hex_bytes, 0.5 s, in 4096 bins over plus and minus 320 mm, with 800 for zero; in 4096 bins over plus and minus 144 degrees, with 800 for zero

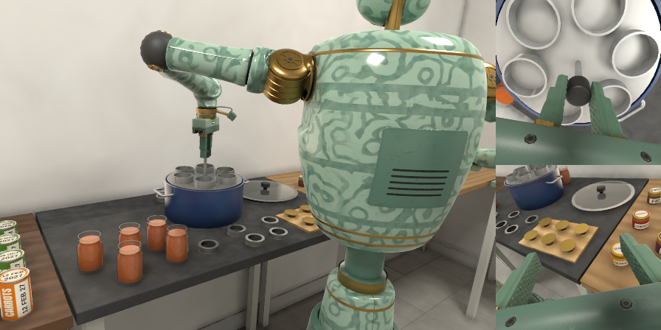R 562 289 1197, -92 29 25, 26 0 97, 90. L -127 265 1168, 0 100 0, -32 0 -95, 25. Base. Camera 479, 1 25 97, 100 -6 0

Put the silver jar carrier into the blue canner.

8008008008008008002E98008048A9800800800FFF800800800
